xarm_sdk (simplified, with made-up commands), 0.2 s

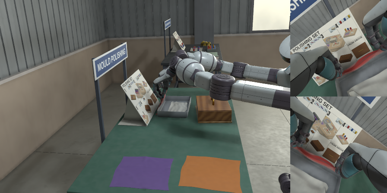R 938 -434 132, 0 -1 -100, 100 -1 0, 0, tips 22 51 152, 29 68 154, 6 66 153. L 941 -248 130, 1 0 -100, -100 1 -1, 0, tips 20 -51 154, 32 -58 154, 6 -60 154. Base. Camera 627 1549 733, 22 -92 -31, -98 -21 -6
right.set_servo_cartesian([937.6, -434.4, 132.0, 179.8, 0.4, 89.6])
right.set_gripper_position(0)
right.move_thumb(21.6, 51.0, 151.7)
right.move_index(29.3, 67.8, 154.0)
right.move_middle(5.6, 65.5, 152.7)
left.set_servo_cartesian([941.0, -247.6, 130.1, -179.3, -0.2, -90.7])
left.set_gripper_position(0)
left.move_thumb(20.5, -50.5, 153.5)
left.move_index(32.4, -58.3, 153.6)
left.move_middle(6.3, -60.3, 154.2)
base.move(0.0, 0.0, 0.0)

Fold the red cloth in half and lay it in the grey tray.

right.set_servo_cartesian([923.4, -433.8, 124.5, 180.0, 0.2, 89.6])
right.move_thumb(24.2, 69.3, 144.5)
right.move_index(29.2, 54.3, 148.7)
right.move_middle(6.0, 61.5, 150.8)
left.set_servo_cartesian([926.7, -247.7, 122.4, -179.6, -0.2, -90.7])
left.move_thumb(23.7, -76.0, 143.0)
left.move_index(29.0, -46.5, 148.2)
left.move_middle(6.5, -53.1, 150.4)
base.move(0.1, -0.1, 0.0)
